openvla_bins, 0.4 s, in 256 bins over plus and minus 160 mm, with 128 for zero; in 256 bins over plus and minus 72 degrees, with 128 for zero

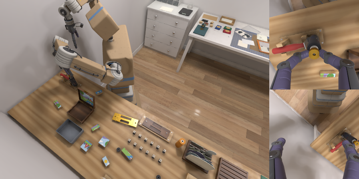R -468 -393 1065, -3 58 82, 15 81 -57, 126, tips 0 -74 146, 0 74 147. L -515 -113 1051, -3 59 81, 75 55 -37, 17, tips 0 17 145, 0 -16 145. Base. Camera 945, 3 -58 -81

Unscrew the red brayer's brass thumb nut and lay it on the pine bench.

128 128 128 128 128 128 255 128 128 128 128 128 128 128 128 128 130 92 79 5 128 144 137 128 106 145 128 128 128
